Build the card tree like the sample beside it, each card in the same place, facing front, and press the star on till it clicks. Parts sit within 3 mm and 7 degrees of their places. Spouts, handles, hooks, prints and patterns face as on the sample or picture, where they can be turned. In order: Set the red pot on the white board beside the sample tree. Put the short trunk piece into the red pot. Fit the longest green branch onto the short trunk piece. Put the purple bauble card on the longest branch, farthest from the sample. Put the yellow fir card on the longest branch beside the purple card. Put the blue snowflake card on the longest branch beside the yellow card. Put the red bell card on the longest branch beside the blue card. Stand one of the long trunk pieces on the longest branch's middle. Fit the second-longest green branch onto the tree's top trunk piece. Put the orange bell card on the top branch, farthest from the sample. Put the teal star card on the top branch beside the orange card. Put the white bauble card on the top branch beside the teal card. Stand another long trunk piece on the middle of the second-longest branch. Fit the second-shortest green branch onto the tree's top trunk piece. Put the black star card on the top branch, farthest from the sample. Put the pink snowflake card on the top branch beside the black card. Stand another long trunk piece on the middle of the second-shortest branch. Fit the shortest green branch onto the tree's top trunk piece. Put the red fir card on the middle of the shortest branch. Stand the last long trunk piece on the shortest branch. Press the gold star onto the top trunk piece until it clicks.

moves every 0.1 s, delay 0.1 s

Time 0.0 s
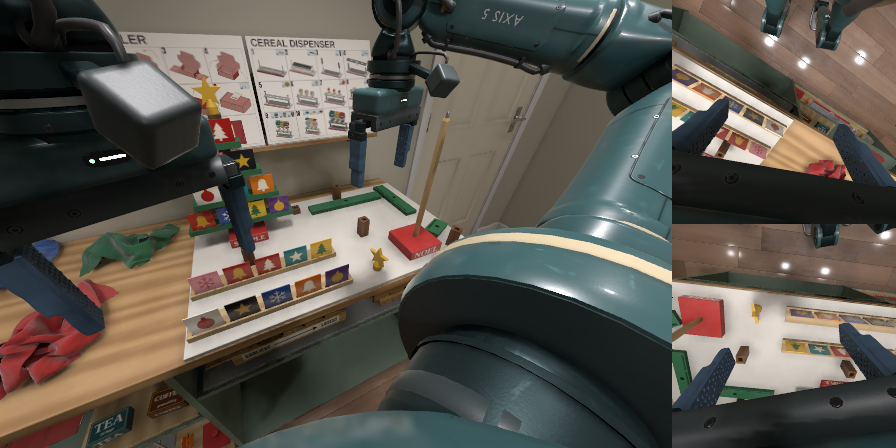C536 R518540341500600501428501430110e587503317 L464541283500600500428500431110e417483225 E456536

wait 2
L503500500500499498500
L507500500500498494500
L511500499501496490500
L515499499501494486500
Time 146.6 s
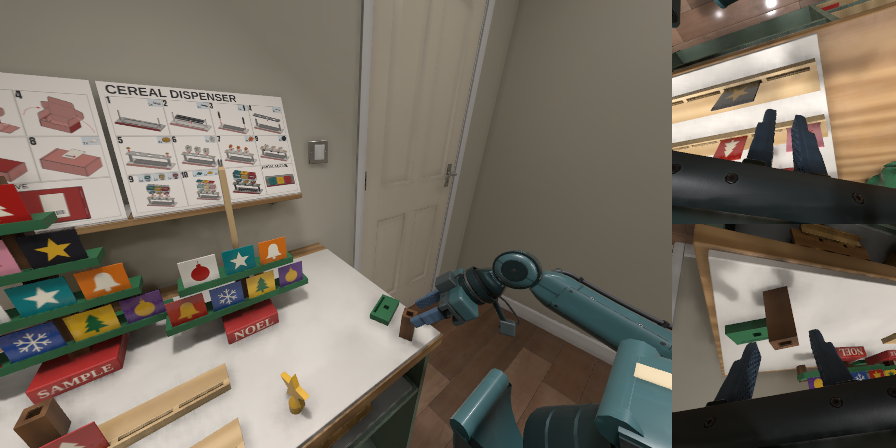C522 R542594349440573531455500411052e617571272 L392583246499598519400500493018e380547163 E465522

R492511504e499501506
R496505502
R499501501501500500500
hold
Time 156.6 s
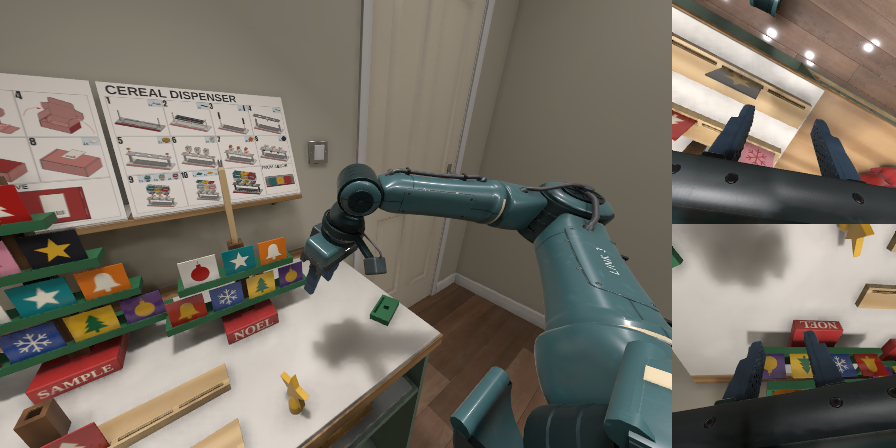C522 R492570341469592522442500418042e583530327 L395584244504600497436500424060e375548175 E465522

R551524487495490491500 L504500500497483494500
R545522488495490491500 L504500500497483494500
R537518490496492492500 L504500500498483494500e500497497
R521510495 L505501500498483494500e501497495
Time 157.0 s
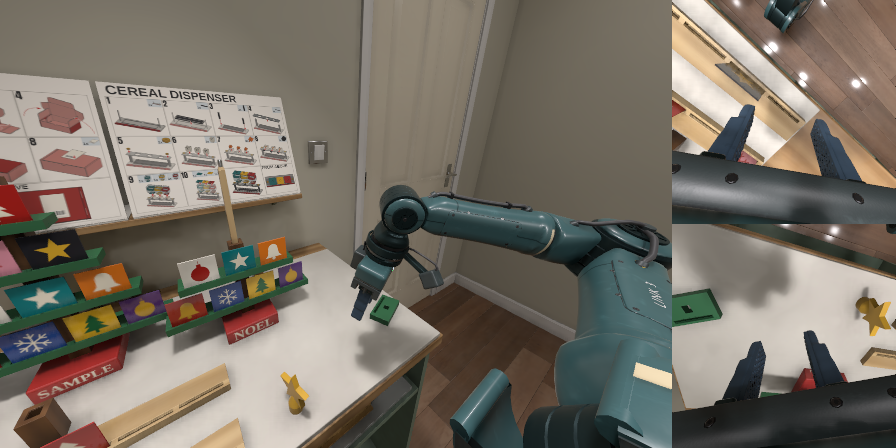C522 R515581335480597510457500410042e600542316 L397584244514599494460500408060e375548175 E465522

R508504499499499498500 L505500499498483493500e501499494
R501501500 L504500500498483493500e501501494
L504500501499484493500e501501493
L504500501500485493500e502500492
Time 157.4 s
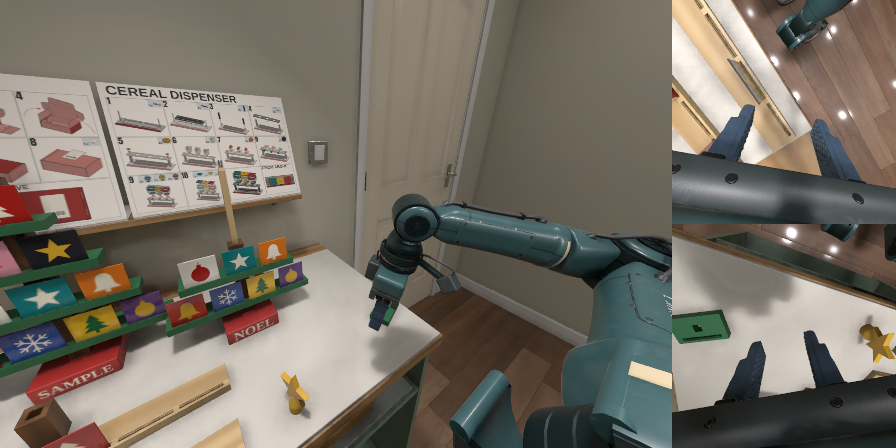C522 R519583334482598508459500409042e601543315 L399585244523597495482500402060e376548174 E465522

L504500501500488494500e502500493
L502500500500493496500e502499496
hold
L500500500500500500500
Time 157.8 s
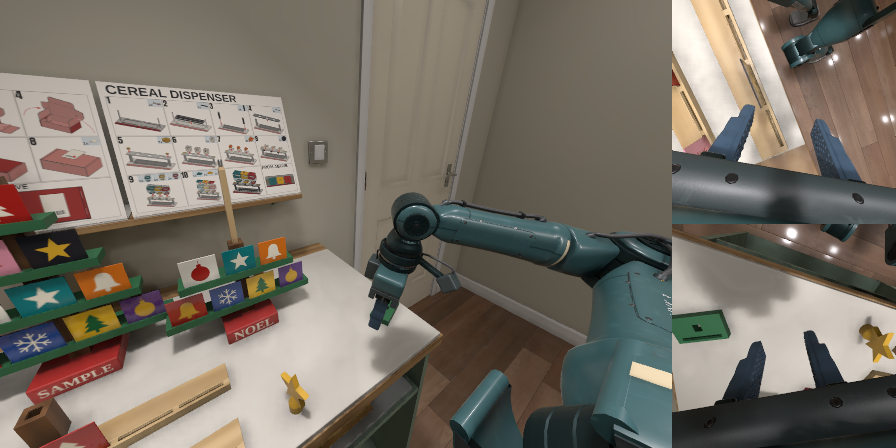C522 R519583334482598508459500409042e601543315 L401584244532595500499500400060e377548171 E465522

hold
hold
B499503494
B498509484
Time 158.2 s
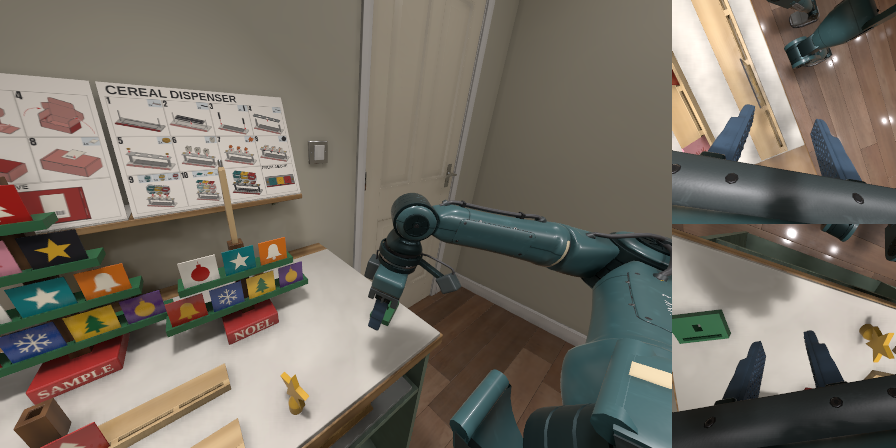C522 R519583334482598508459500409042e601543315 L401585244532595500499500400060e376548171 E465522

B497517471
B496523461
B495528452
B494532446
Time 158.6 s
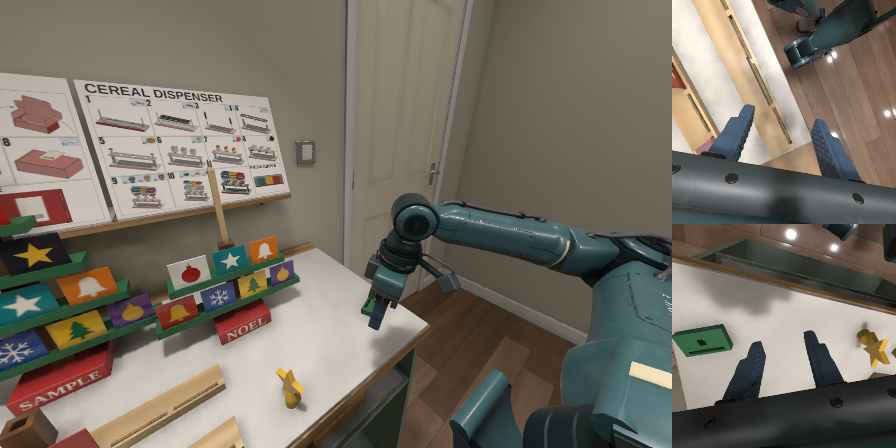C522 R519583334482598508459500409042e602543312 L401585244532595500499500400060e375548172 E465522

B494535441
B494535439
B494535440
B495533444
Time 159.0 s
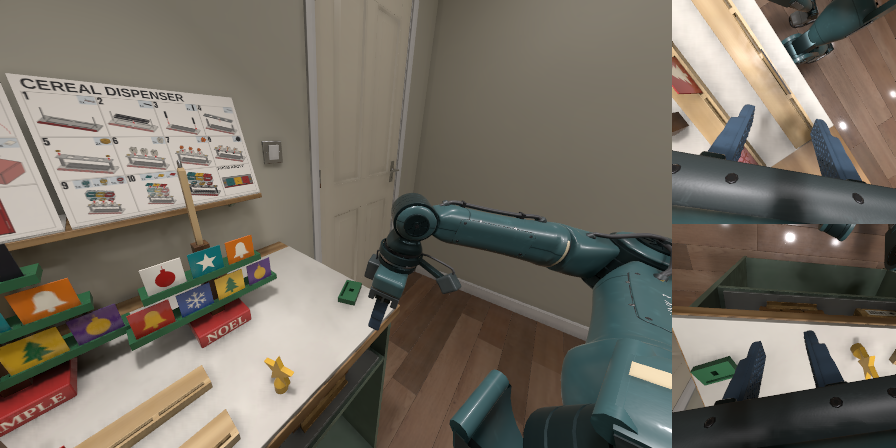C522 R519583334482598508459500409042e602543312 L401585244532595500499500400060e374548172 E465522

B495529450
B496525457
B497519467
B498512478
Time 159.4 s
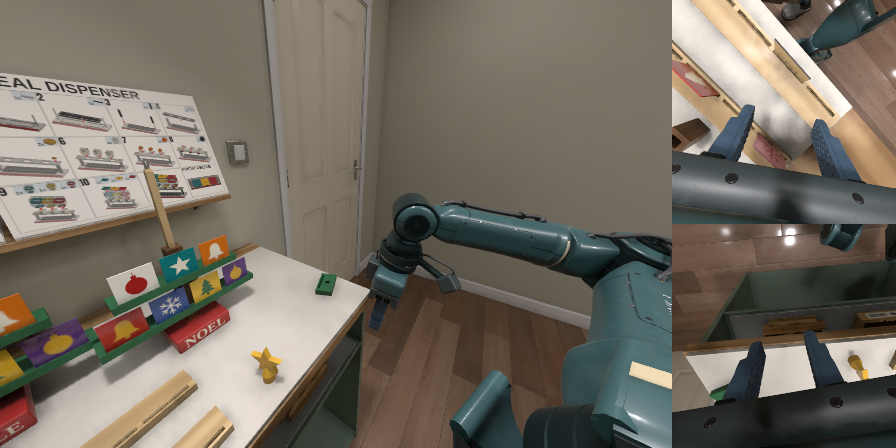C522 R519583334482598508459500409042e601543314 L401584244532595500499500400060e375548172 E465522

B498505489
B497504492
B493509483
B488517467
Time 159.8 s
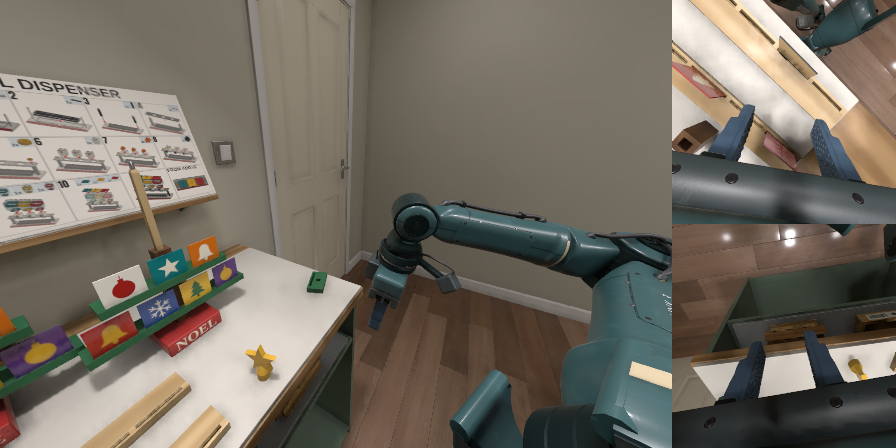C522 R519583334482598508459500409042e601543315 L401584244532595499499500400060e376548171 E465522

B484524452
B480530441
B478533434
B476535431
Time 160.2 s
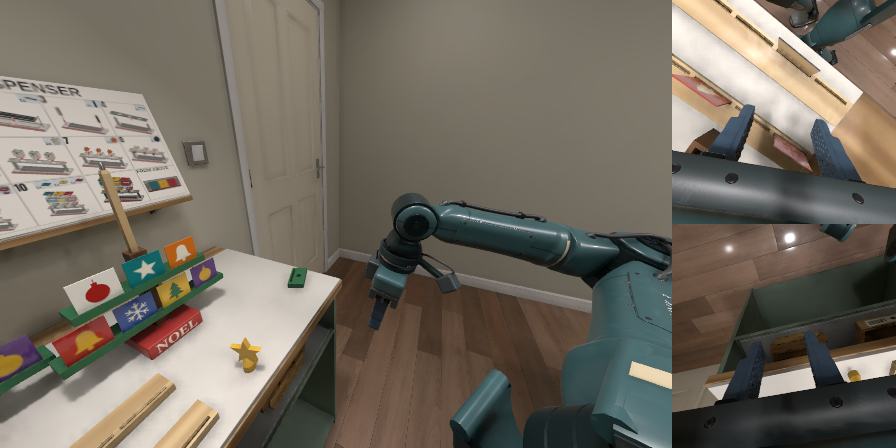C522 R519583334482598508459500409042e603543311 L401585244532595499499500400060e375548172 E465522

B477535432
B479532436
B481528444
B485522456
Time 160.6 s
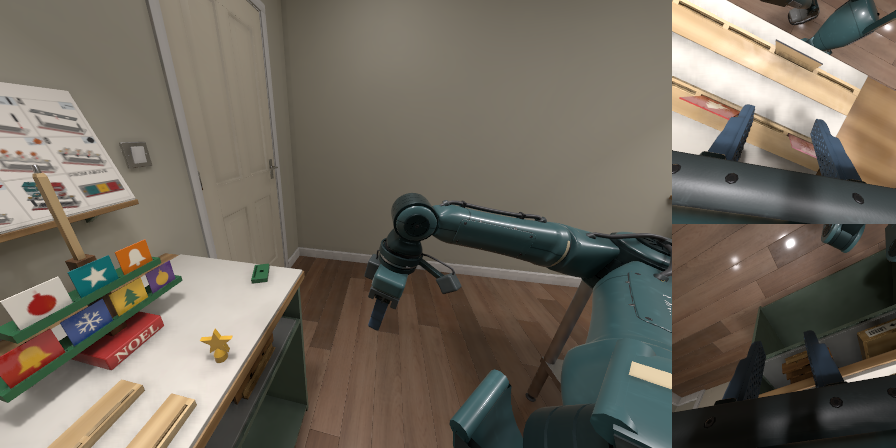C522 R519583334482598508459500409042e602543312 L401585244532595500499500400060e375548172 E465522

B490515470
B495507485
hold
hold
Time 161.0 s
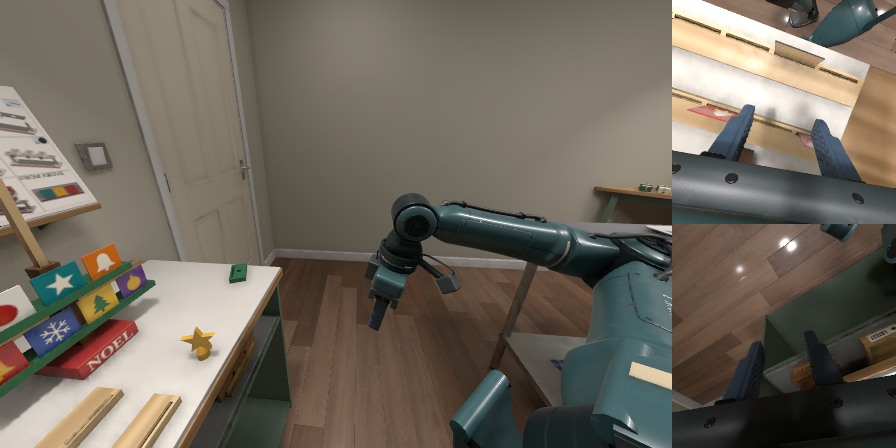C522 R519583334482598508459500409042e601543316 L401585244532595500499500400060e377548171 E465522

hold
hold
hold
E504500
E521499
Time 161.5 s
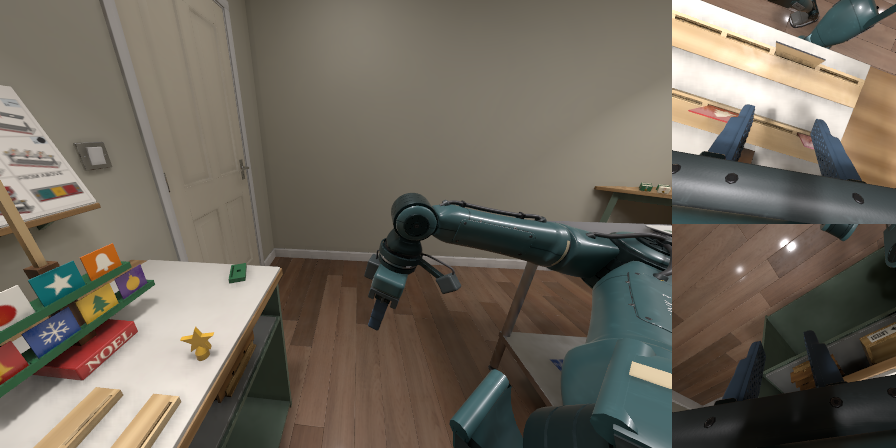C522 R519583334482598508459500409042e601543315 L401585244532595500499500400060e377548171 E465522

E549498
E583497
E614497
E636496
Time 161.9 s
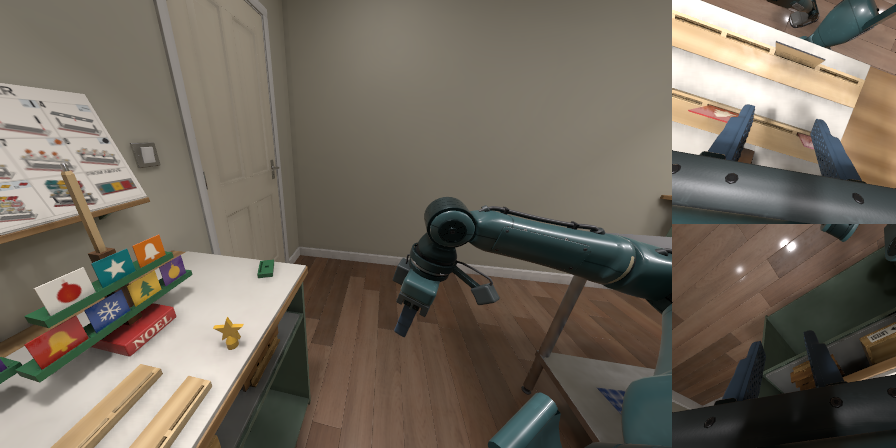C522 R542583327485598512439500420042e618543291 L407585266531595493477500403060e367548200 E478522

E647496
E645496
E630496
E604497
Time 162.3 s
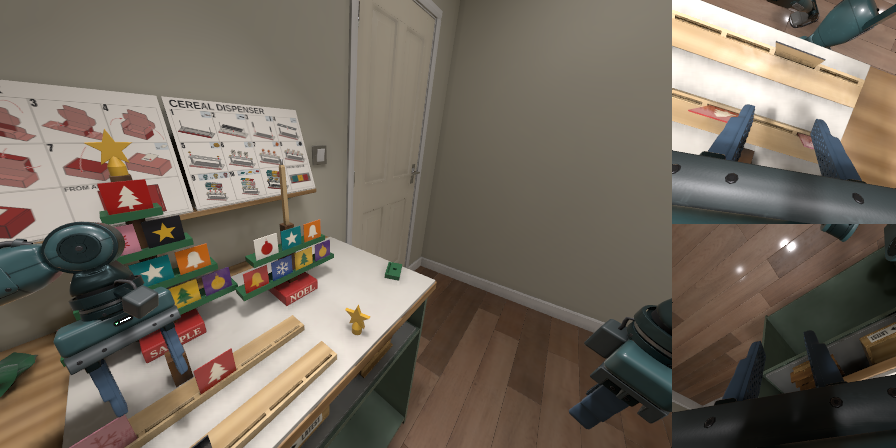C521 R592583284494598519405500470042e634544211 L446585311521595476425500434060e376548280 E513521

E569498
hold
hold
hold
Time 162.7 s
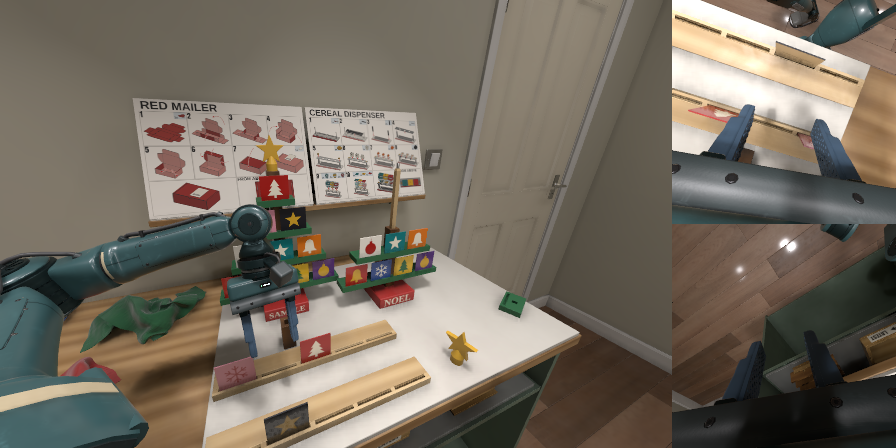C520 R605584254500598519400500499042e623544172 L474585323513595471409500459060e397548314 E530520

hold
hold
hold
L498500500500499500500
L485502503498494499500
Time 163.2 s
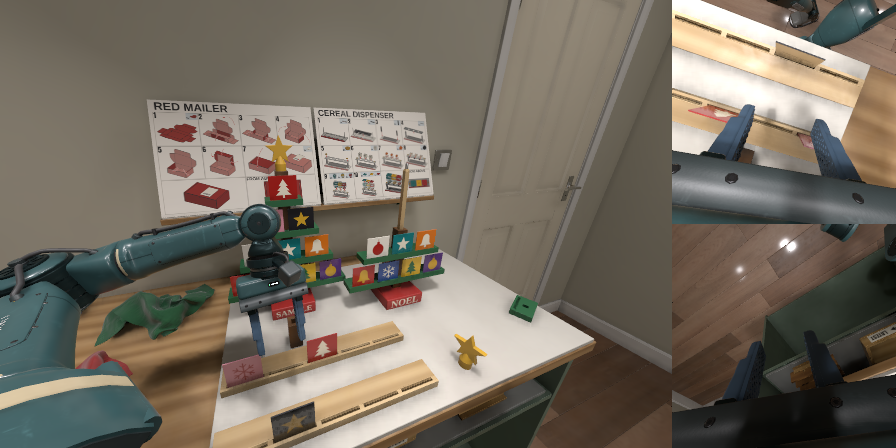C520 R605584253500598519400500500042e623544171 L475585324513595471409500459060e398548315 E531520

L471504506496489498500
L462506509495485497500
L459507511495483497500
L460509514495483496500
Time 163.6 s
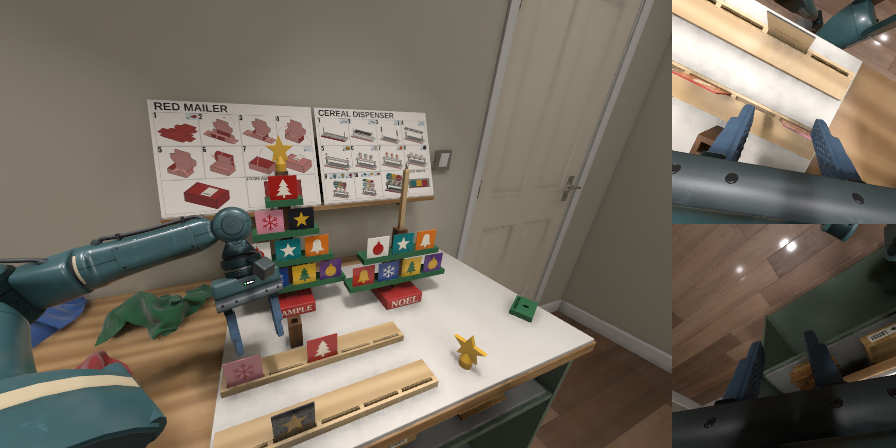C520 R605584253500598519400500500042e623544171 L460588327523592469419500441060e387547301 E531520

L461511517495483496500
L464513521495482496500
L466513523496482496500
L466513524496483495500
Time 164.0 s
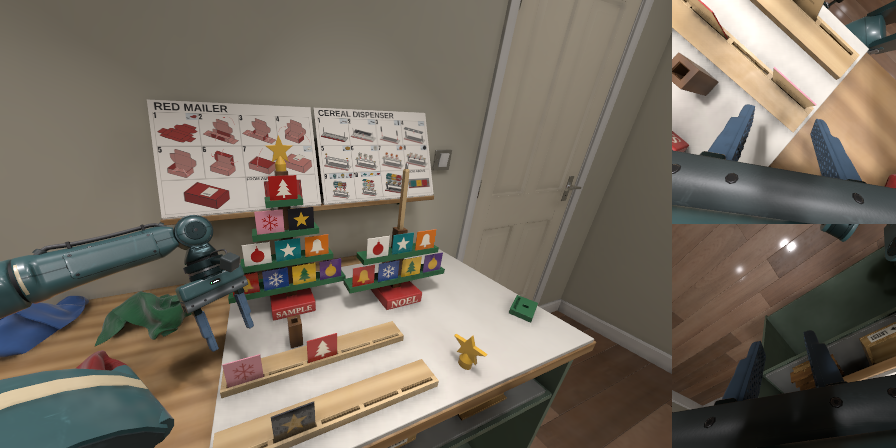C520 R605584253500598519400500500042e622544171 L445593335537588470437500422060e381544290 E531520

L467513525497483495500e496501491
L468513526497482495500
L468512526497482494500
L468510526497482494500
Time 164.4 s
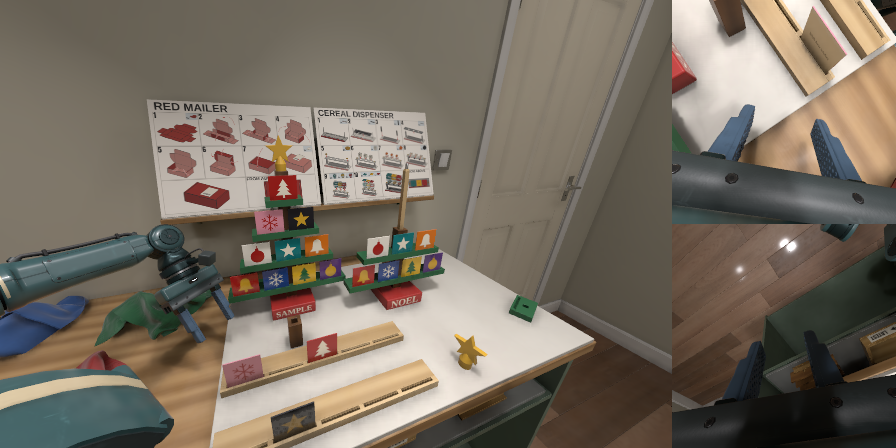C520 R605584253500598520400500500042e622544171 L431598346552583477460500408060e380545287 E531520

L468509527498482494500
L470508530499483494500
L473507533499483494500
L479506537499482494500
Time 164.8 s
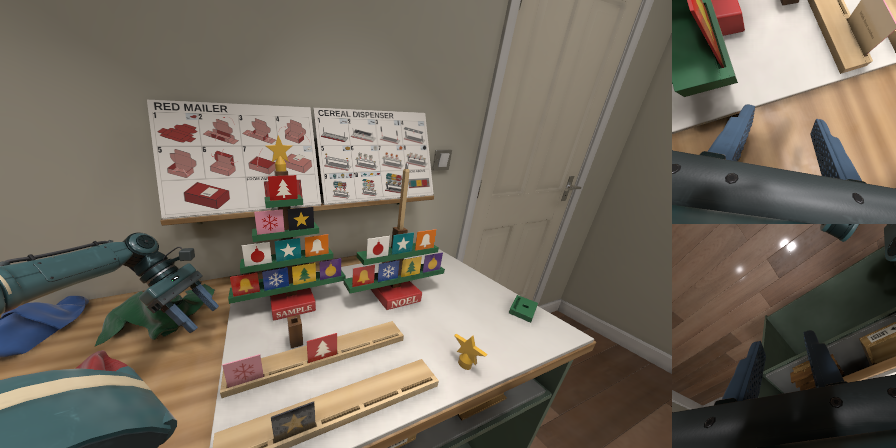C520 R605584253500598520400500500042e623544171 L418602359563577490485500401060e381545290 E531520

L486507542500482494500
L492507548500482494500
L497507552500482495500
L501506554501481495500
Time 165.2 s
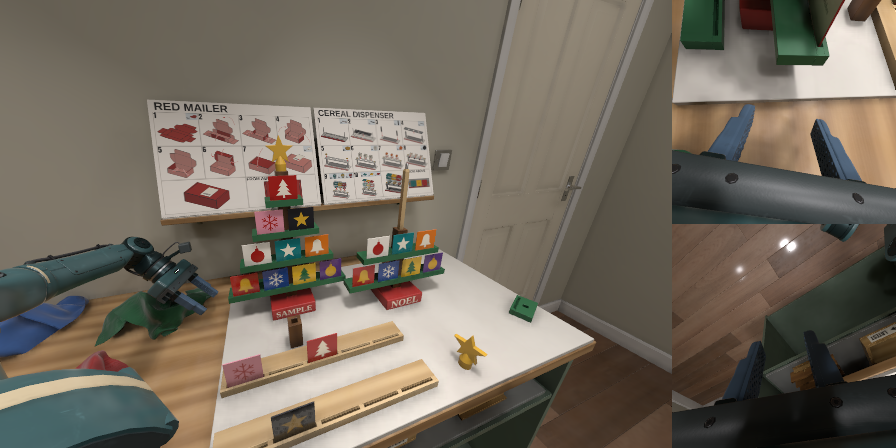C520 R605584253500598519400500500042e623544171 L414605379570571508511499401060e388549302 E531520

L505506553501482496500
L511505545501486496500
L519504535501491497500
L532502526501495498500
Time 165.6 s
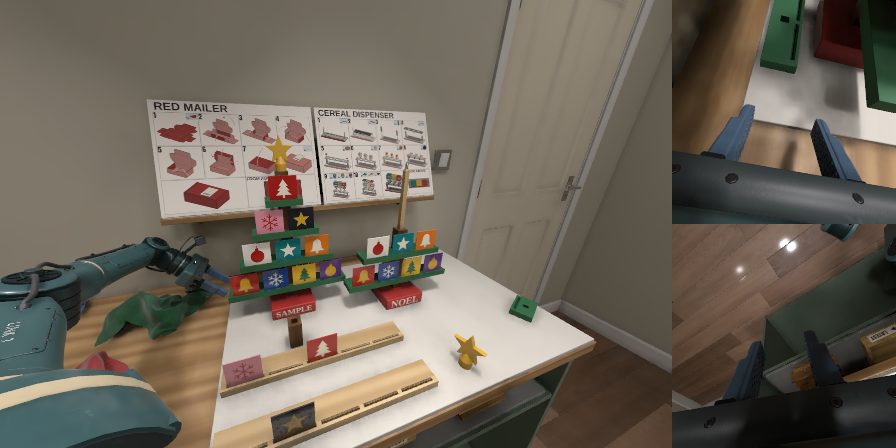C520 R605584253500598519400500500042e623544171 L418607398571567523531499405060e397554314 E531520

L545500521
L552499518e512498512
L550499516
L539499513
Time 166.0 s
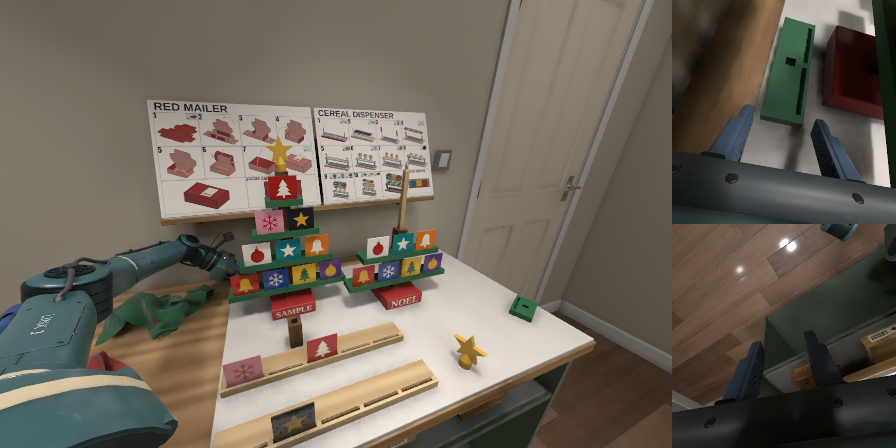C520 R605584253500598519400500500042e622544171 L438607406570567524533500406060e403554319 E531520

L527500509
L514500504
hold
hold
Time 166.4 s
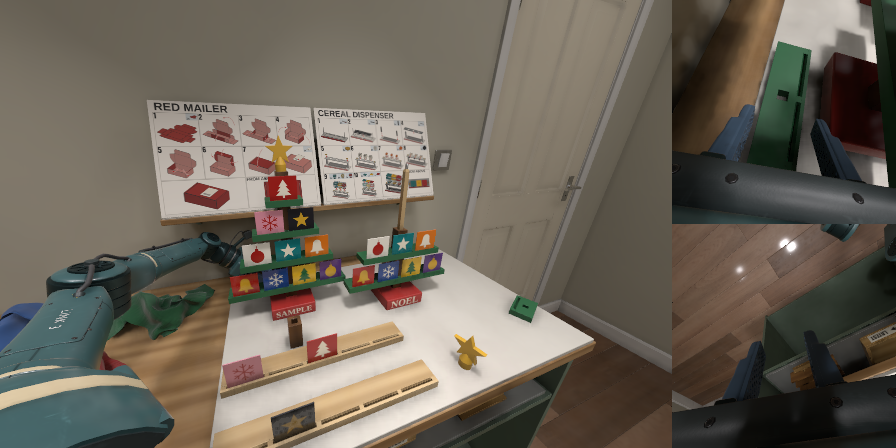C520 R605584253500598519400500500042e622544171 L445607408570567524533500406060e405555321 E531520

hold
L509507504500501501500
L517514508500502501500
L518515508
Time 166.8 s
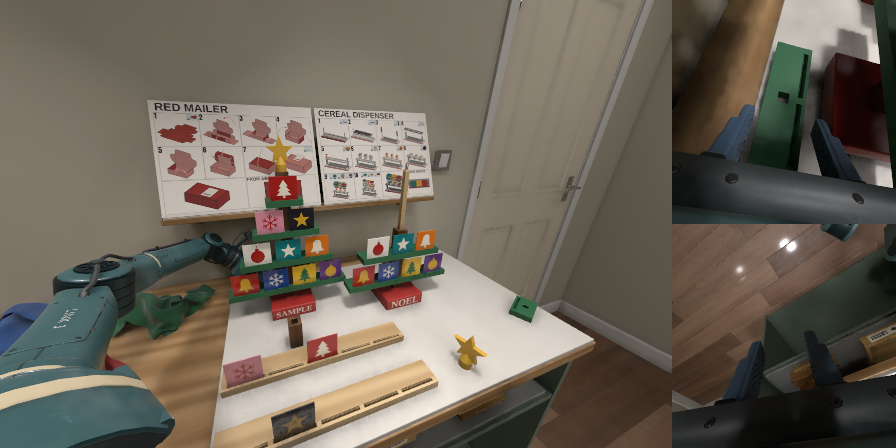C520 R605584253500598519400500500042e623544171 L449610410570568523531500405060e409556324 E531520

L512510505
L507505502
hold
hold
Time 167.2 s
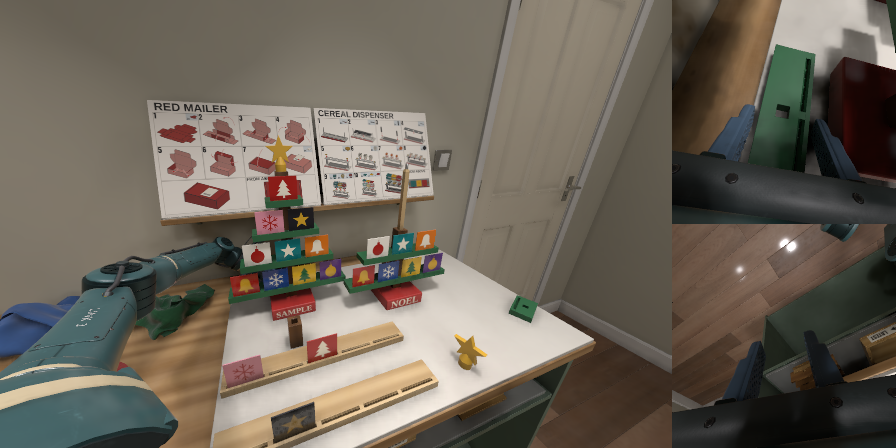C520 R605584253500598519400500500042e622544171 L452613411570567523531500405060e412558325 E531520

L499500500500500500460
L499500500500500500460
L500500500500500500460
L500500500500500500490
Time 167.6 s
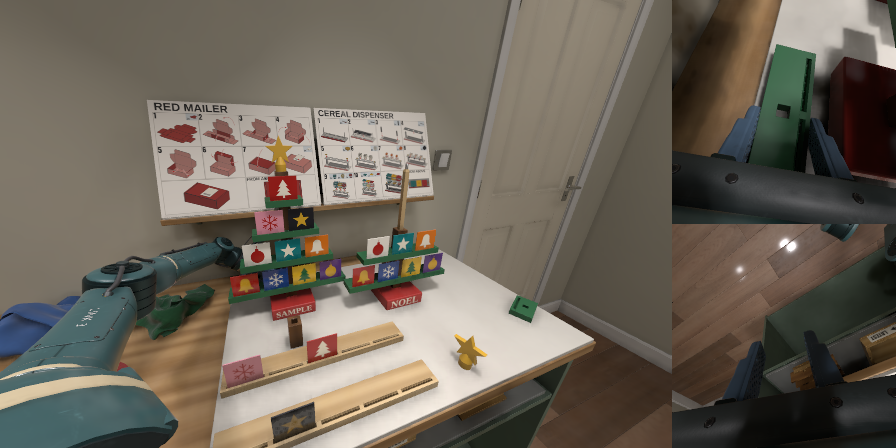C520 R605584253500598519400500500042e622544171 L452613411570567523531500405050e412558325 E531520

L500500500500500500490
L500500500500500500490
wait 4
L492492497
L482485494
L468483488
L459489483
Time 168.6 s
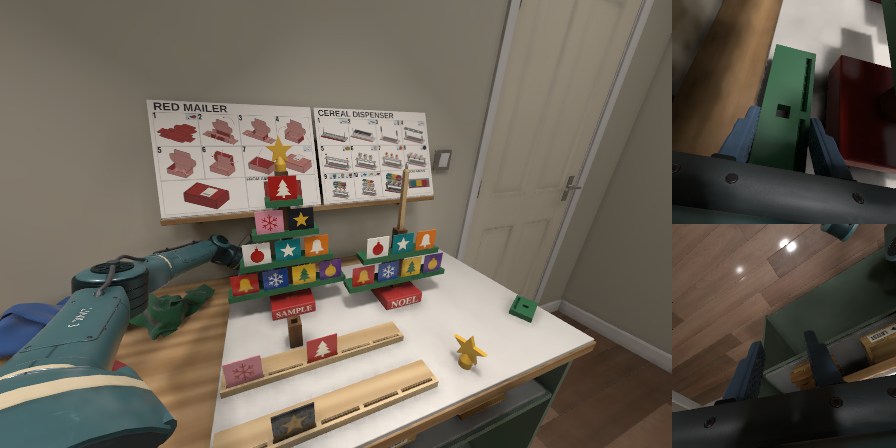C520 R605584253500598519400500500042e622544171 L447609409570567523531500405050e407555322 E531520

L453494481
L453497481
L456499483
L461499483
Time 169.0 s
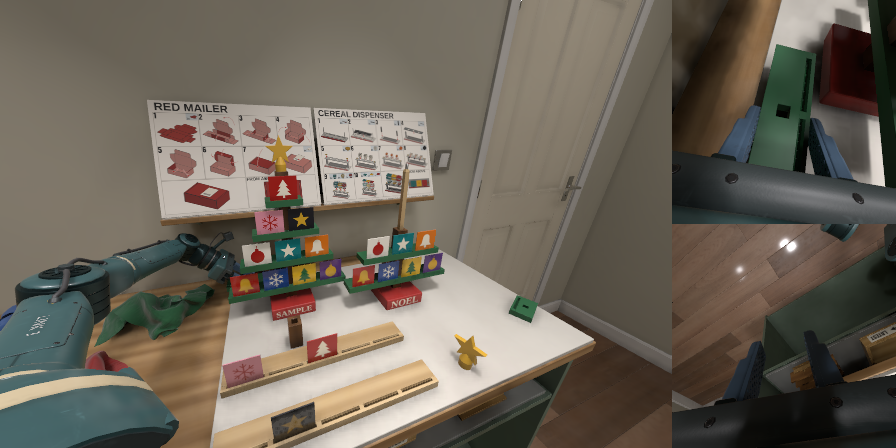C520 R605584253500598519400500500042e623544171 L427606401570567523531500405050e398554315 E531520

L475499480500500501500
L489499475
L503499467
L511498458500501500500
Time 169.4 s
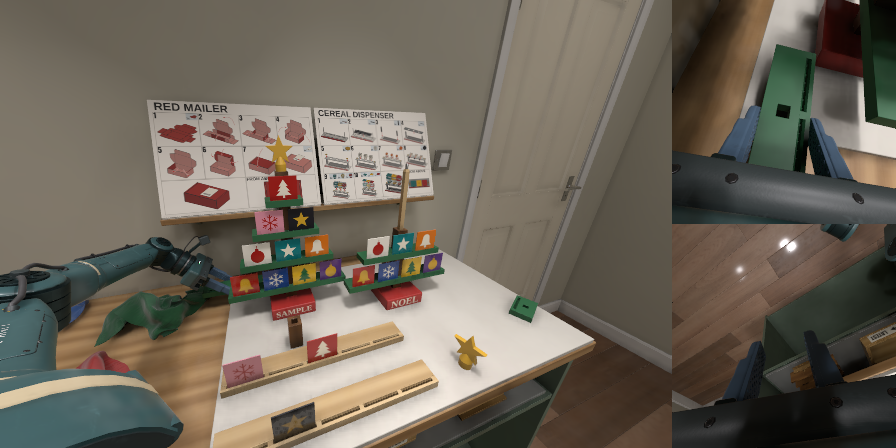C520 R605584253500598519400500500042e623544171 L419606392570568523532500405050e389550304 E531520

L516498453
L517498451
L517499450
L517499451
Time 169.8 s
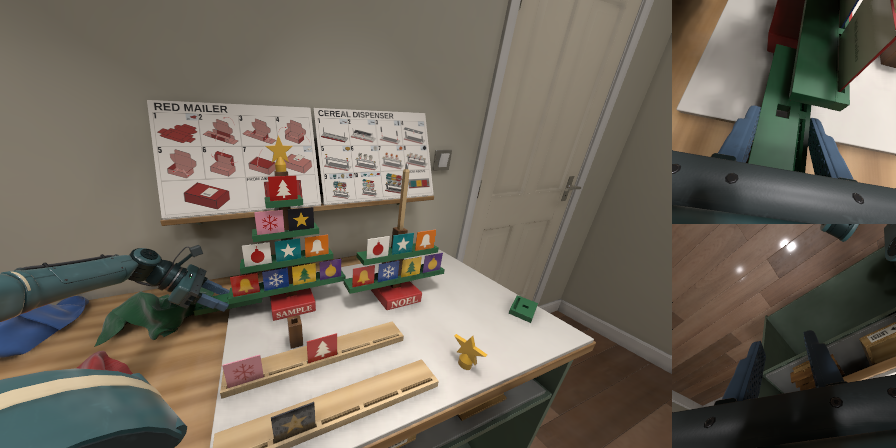C520 R605584253500598519400500500042e623544171 L425606372570568523531500405050e380542286 E531520

L517500452500501500500e490488461
L515500455e493489464
L512500464
L508500475
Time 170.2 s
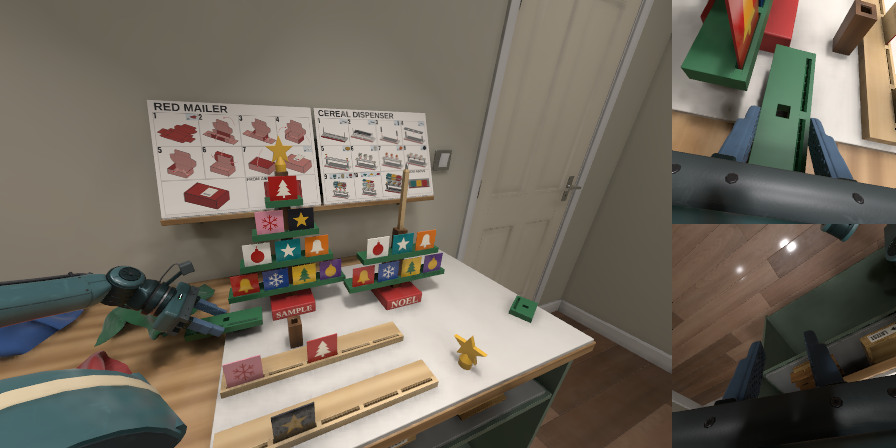C520 R605584253500598519400500500042e623544171 L432605352570568523531501405050e377536271 E531520

L504500488
L501500496
hold
hold
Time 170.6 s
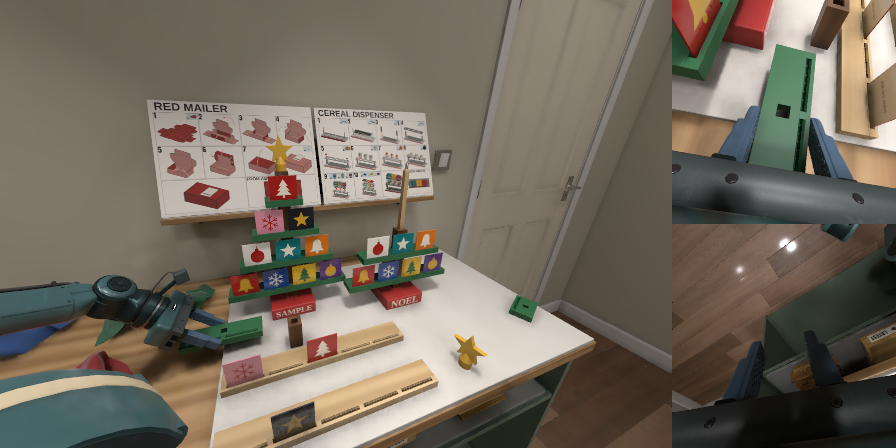C520 R605584253500598519400500500042e623544171 L433605347570568523531500405050e377535269 E531520

L500499501
R500496500e500496500 L500495501e500496500
R500489500e500489500 L500489500e500489500
R500482500e500482500 L500482499e500482499
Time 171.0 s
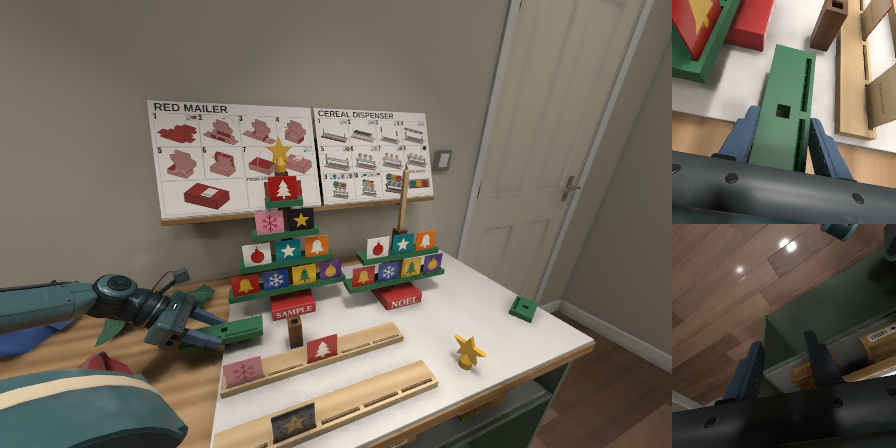C520 R605583253500598519400500500042e623544171 L433605347570568523531500405050e377535269 E531520

R500477500e500479500 L500477500e500478499
R500475500e500479501 L500475500e500478498
R500477500e500480501 L500477500e500480498
R500481500e500482500 L500480500e500482499
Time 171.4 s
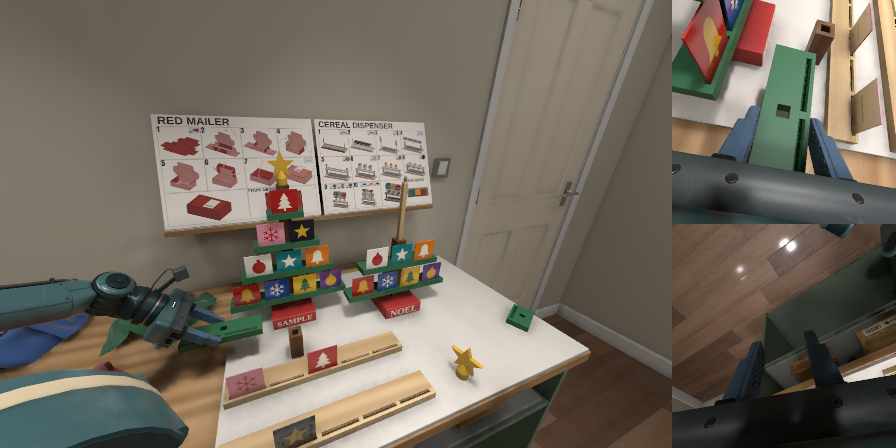C520 R605581253500598519400500500042e623543171 L433603347570568523531500405050e377535268 E531520

R500483500e500483500 L500483500e500483500
R500484500e500483500 L500484500e500484500
R500484500e500483500 L500484500e500484500
R500485500e500484500 L500484500e500484500
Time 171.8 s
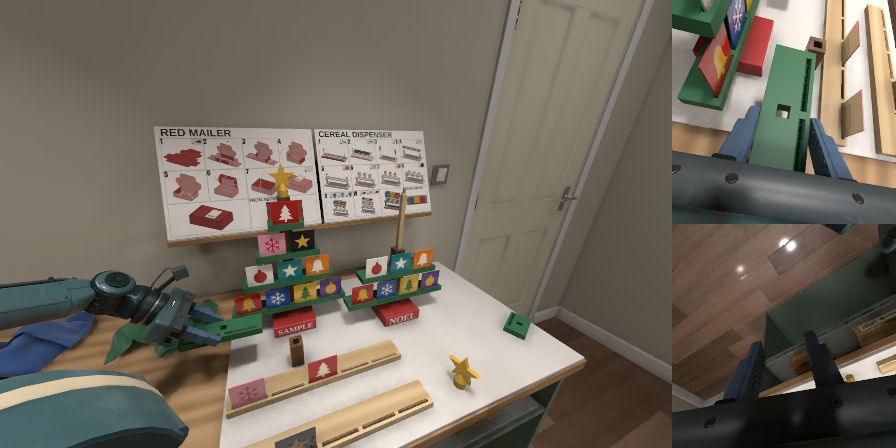C520 R605581253500598519400500500042e623544171 L433603347570568523531500405050e377535268 E531520

R500484500e500484500 L500484500e500484500
R500484500e500484500 L500484500e500484500
R500484500e500484500 L500484500e500484500
R500485500e500484500 L500484500e500484500
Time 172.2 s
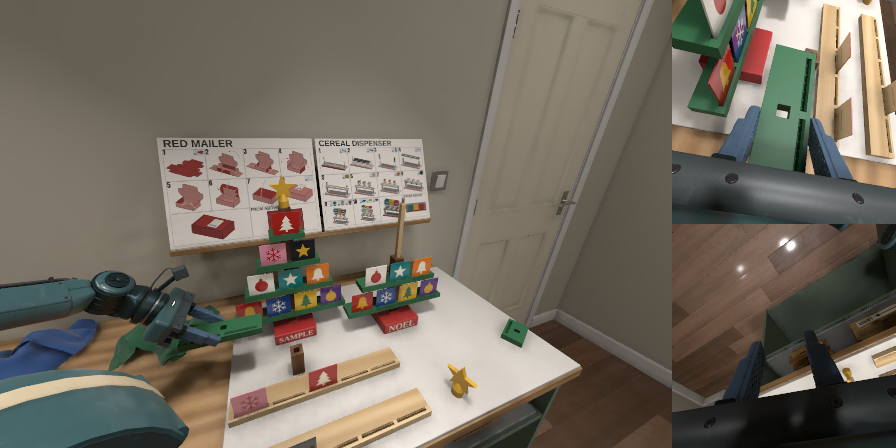C520 R605581253500598519400500500042e623543171 L433603347570568523531500405050e377534268 E531520

R500488500e500485499 L500488500e500485501
Re500490499 Le500490502
L500499500
hold
